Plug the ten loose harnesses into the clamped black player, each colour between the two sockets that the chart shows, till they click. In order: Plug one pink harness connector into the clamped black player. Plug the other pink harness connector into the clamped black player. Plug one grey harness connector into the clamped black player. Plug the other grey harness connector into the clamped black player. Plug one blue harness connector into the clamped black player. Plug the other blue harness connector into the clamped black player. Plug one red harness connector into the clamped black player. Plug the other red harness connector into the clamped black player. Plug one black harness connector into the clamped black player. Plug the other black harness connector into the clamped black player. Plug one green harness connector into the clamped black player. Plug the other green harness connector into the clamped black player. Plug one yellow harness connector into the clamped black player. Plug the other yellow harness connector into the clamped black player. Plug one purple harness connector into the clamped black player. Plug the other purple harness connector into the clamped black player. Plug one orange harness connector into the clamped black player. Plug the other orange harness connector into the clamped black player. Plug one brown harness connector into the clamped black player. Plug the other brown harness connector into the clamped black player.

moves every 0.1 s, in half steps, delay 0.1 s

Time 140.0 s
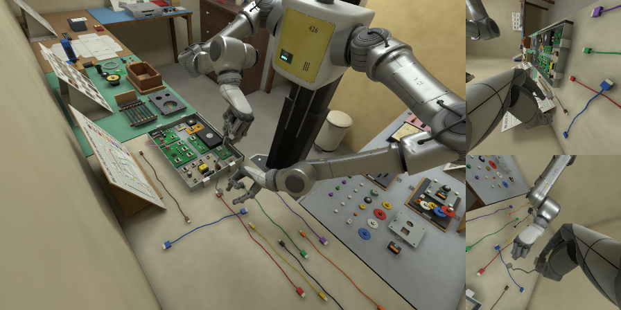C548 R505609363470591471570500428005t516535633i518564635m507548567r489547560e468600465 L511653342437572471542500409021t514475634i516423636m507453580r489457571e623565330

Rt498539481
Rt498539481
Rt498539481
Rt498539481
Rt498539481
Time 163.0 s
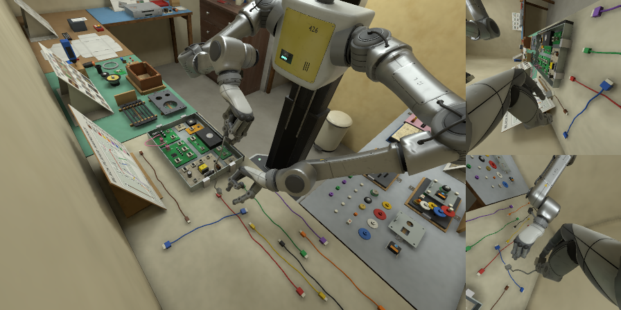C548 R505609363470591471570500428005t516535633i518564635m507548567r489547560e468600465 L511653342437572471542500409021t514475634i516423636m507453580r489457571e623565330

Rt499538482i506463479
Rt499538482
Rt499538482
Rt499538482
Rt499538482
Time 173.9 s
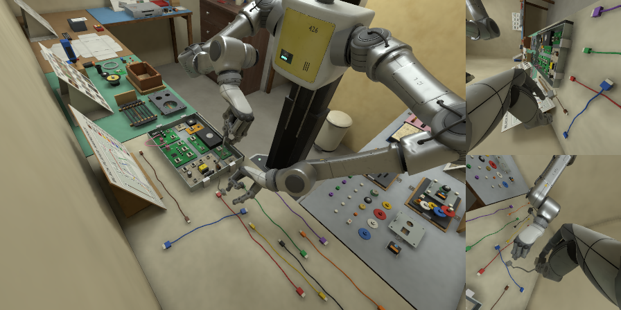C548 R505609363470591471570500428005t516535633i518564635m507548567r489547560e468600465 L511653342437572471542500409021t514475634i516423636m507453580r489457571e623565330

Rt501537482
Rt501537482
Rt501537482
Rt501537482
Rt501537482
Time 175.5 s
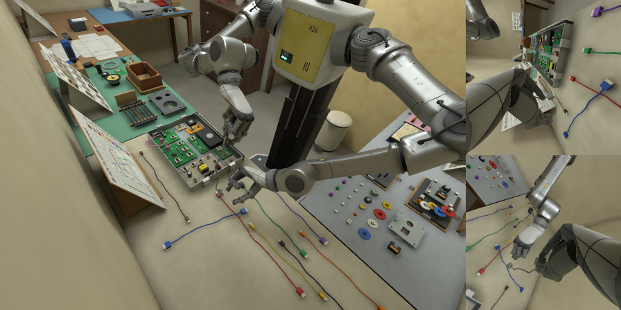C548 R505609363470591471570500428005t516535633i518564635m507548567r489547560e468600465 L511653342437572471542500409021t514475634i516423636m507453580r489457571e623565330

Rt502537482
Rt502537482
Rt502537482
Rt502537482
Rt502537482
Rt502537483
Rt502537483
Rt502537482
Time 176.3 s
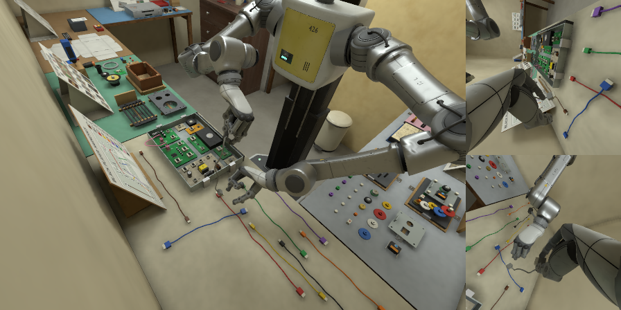C548 R505609363470591471570500428005t516535633i518564635m507548567r489547560e468600465 L511653342437572471542500409021t514475634i516423636m507453580r489457571e623565330

Rt502537482
Rt502537482
Rt502537483
Rt502537483
Rt502537482
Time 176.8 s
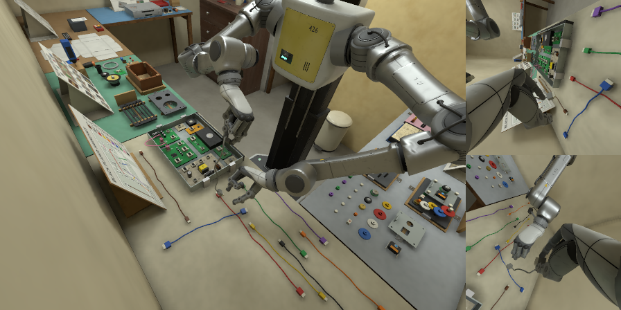C548 R505609363470591471570500428005t516535633i518564635m507548567r489547560e468600465 L511653342437572471542500409021t514475634i516423636m507453580r489457571e623565330

Rt502537482
Rt502537482
Rt502537483i506462478
Rt502537483
Rt503537482
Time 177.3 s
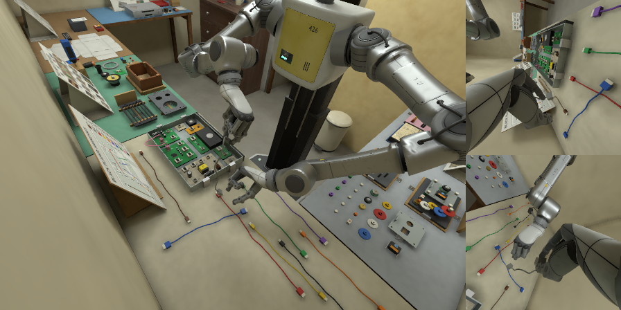C548 R505609363470591471570500428005t516535633i518564635m507548567r489547560e468600465 L511653342437572471542500409021t514475634i516423636m507453580r489457571e623565330

Rt503537482
Rt503537482
Rt503537483
Rt503537483
Rt503537483
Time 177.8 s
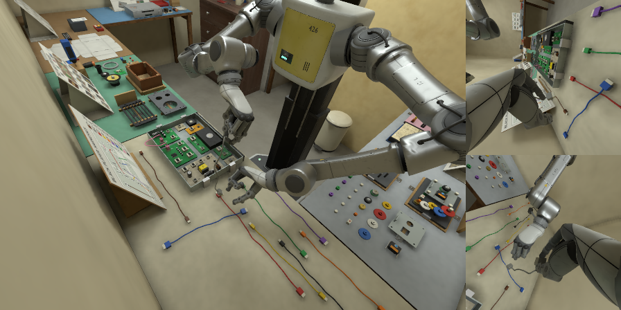C548 R505609363470591471570500428005t516535633i518564635m507548567r489547560e468600465 L511653342437572471542500409021t514475634i516423636m507453580r489457571e623565330

Rt503537482
Rt503537482
Rt503537482
Rt503537483
Rt503537483
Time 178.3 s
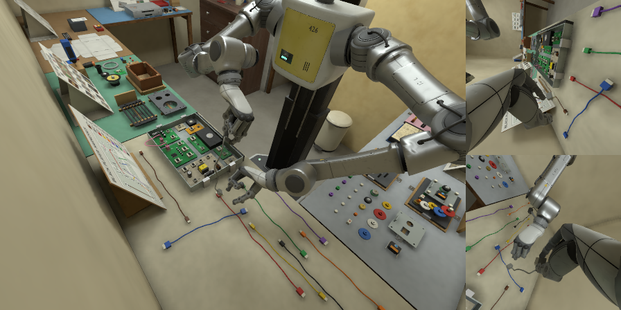C548 R505609363470591471570500428005t516535633i518564635m507548567r489547560e468600465 L511653342437572471542500409021t514475634i516423636m507453580r489457571e623565330

Rt503537482
Rt503537482
Rt503537482
Rt503537483
Rt503537483
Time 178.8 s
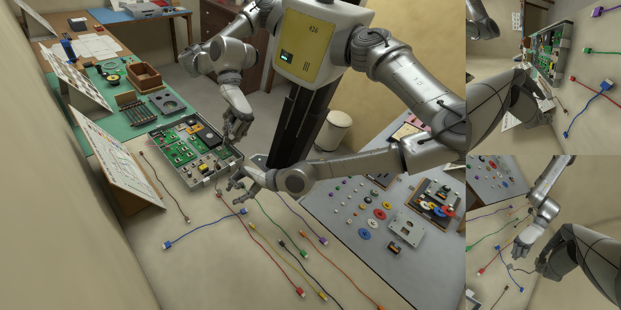C548 R505609363470591471570500428005t516535633i518564635m507548567r489547560e468600465 L511653342437572471542500409021t514475634i516423636m507453580r489457571e623565330

Rt503537483
Rt503537482
Rt503537482
Rt503537482
Rt503537483
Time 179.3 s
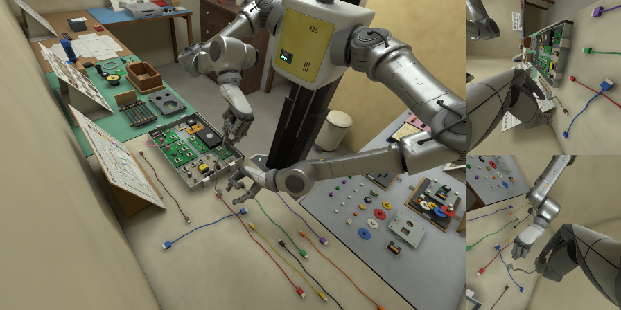C548 R505609363470591471570500428005t516535633i518564635m507548567r489547560e468600465 L511653342437572471542500409021t514475634i516423636m507453580r489457571e623565330

Rt503537483
Rt503537483
Rt503537482
Rt503537482
Rt503537483
Rt503537483
Rt503537483 L500498506
Rt503537483 L499504516497506500500
Rt503537483 L497510527494514500500
Rt503537482 L490516534493520499500
Rt503537482 L486522539493520499500
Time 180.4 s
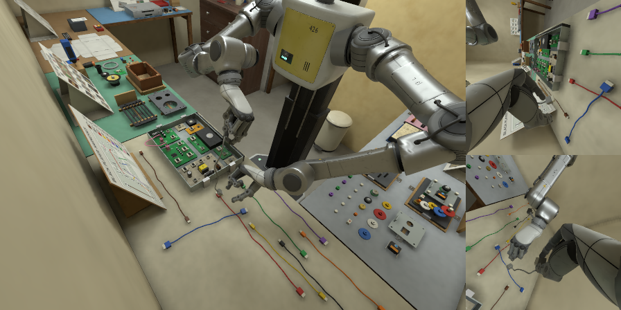C548 R505609363469591471570500428005t516535633i518564635m507548567r489547560e468600465 L510654345435571473536497407021t514475634i516423636m507453580r489457571e621564330

Rt503537483 L477522534493516499500
Rt503537483 L474520522496510499500
Rt503537483 L472514510499506499500
Rt503537483 L472510504
Rt503537482 L476506500
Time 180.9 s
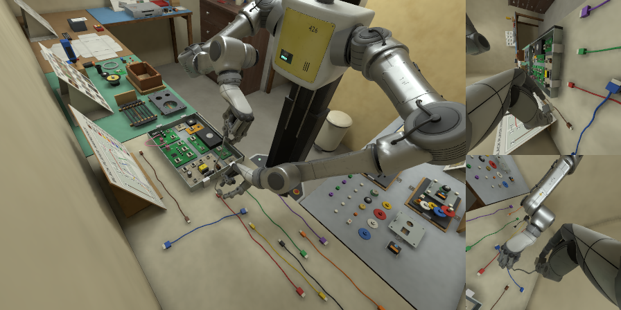C548 R505609363470591471570500428005t516535633i518564635m507548567r489547560e468600465 L503660351433571478525493403021t514475634i516423636m507453580r489457571e610565330

Rt503537483 L482504499
Rt503537483
Rt503537483 L499498501
Rt503537483 Lt500497500i500503500
Rt503537483 Lt501494500i500506500
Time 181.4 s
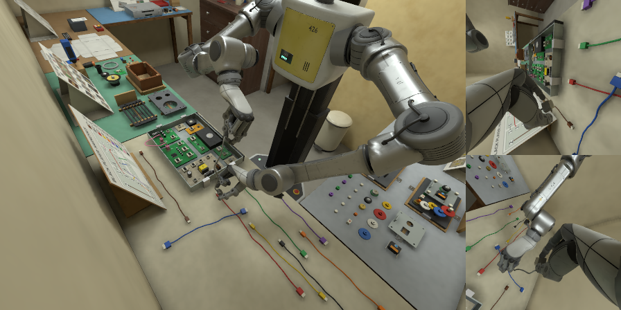C548 R505609363470591471570500428005t516535633i518564635m507548567r489547560e468600465 L500661350433571478525494403021t514475634i516423636m507453580r489457571e605566330

Rt503537483 Lt501494500i500507500
Rt503537483 Lt501495500i500507500
Rt503537483 Lt501496500i501507500
Rt503537483 Lt501496500i501507500
Rt503537483 Lt501496500i501507500
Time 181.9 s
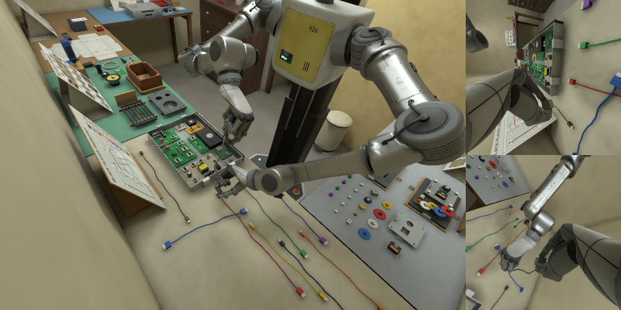C548 R505609363470591471570500428005t516535633i518564635m507548567r489547560e468600465 L500661350433571478525494403009t516468634i517433636m507453580r489457571e605566330

Rt503537483 Lt501488497i502513496m500500499r500499499
Rt504537483 Lt503473489i505527487m500500497r500500497
Rt504537483 Lt505460480i508538477m500500496r500500497
Rt504537483 Lt505460480r500500497
Rt504537483 Lt505459480i508538478m500500497r500500497
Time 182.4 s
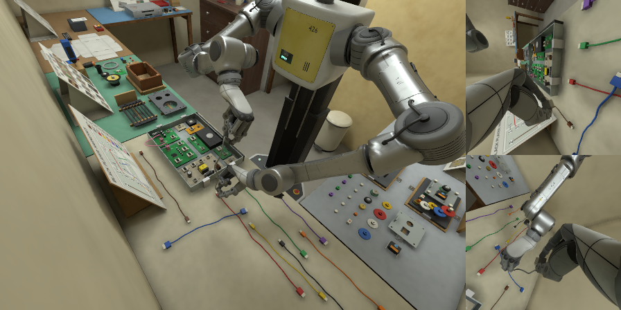C548 R505609363470591471570500428005t516535633i518564635m507548567r489547560e468600465 L500661350433571478525494403005t516466634i517437635m507453577r489457568e605566330

Rt504537483 Lt505460480m500500497r500500497
Rt504537483 Lt505460480m500500497r500499497
Rt504537483 Lt505460481m500500497r500499497
Rt504537483 Lt505461481i508539478m500500497r500499497
Rt504537483 Lt505460481m500500497r500499497
Rt504537483 Lt505460481m500500497
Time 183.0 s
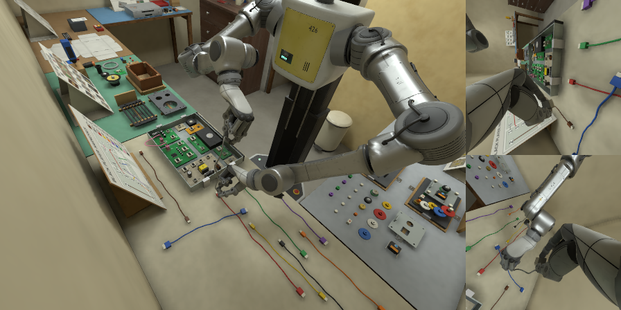C548 R505609363470591471570500428005t516535633i518564635m507548567r489547560e468600465 L500661350433571478525494403005t516465634i517436635m507452572r489456563e605566330

Rt504537483 Lt505460481m500500497r500499498
Rt504537483 L501498501t505460481m500499498r500498499
Rt504537483 Lt505460481m500499498
Rt504537483 Lt505460481
Rt504537483 Lt505460481
Rt504537483 Lt505460481
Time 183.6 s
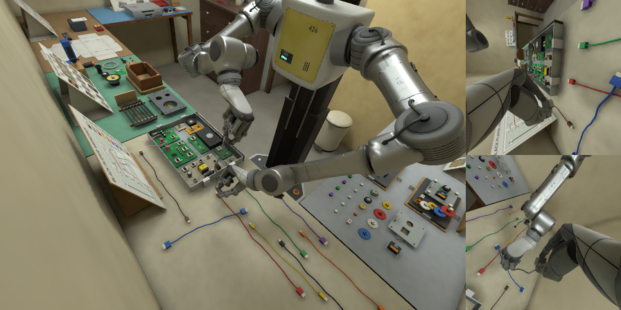C548 R505609363470591471570500428005t516535633i518564635m507548567r489547560e468600465 L500661350433571478525494403005t516465634i517436635m507451567r489453560e605566330

Rt504537483 Lt505460481
R497502506t504537483 L504494501t505460481
R488512513499498501500t504537483 L511482497501498499500t505460481
R477526522496498504500t504537483 L521470489501494496500t505460481
R466538531493496505500t504537483 L529458483503492494500t505460481
R458548534492494506500t504537483 L536446479505490491500t505460481
R451564536489494509500t504537483 L540432477508488488500t505460481
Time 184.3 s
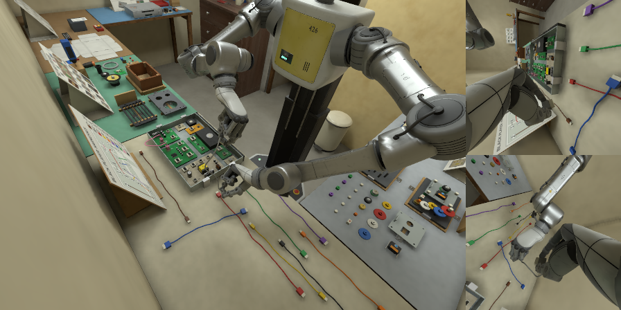C548 R500614367468589468571500429005t516535633i518564635m507548567r489547560e466604472 L504655347435573476529494404005t516465634i517436635m507451567r489453560e609559330

R451576533488494510500t504537483 L537420480509486487500t505460481e506394514
R456586525488492510500t504537483 L532410491509484487500t505460481e502388521
R465590509488492510500t504537483 L522406506509484487500t505460481
R480592492488492510500t504537483 L507404522511484485500t505460481
R493588478486492512500t504537483 L495408536511484485500t505460481
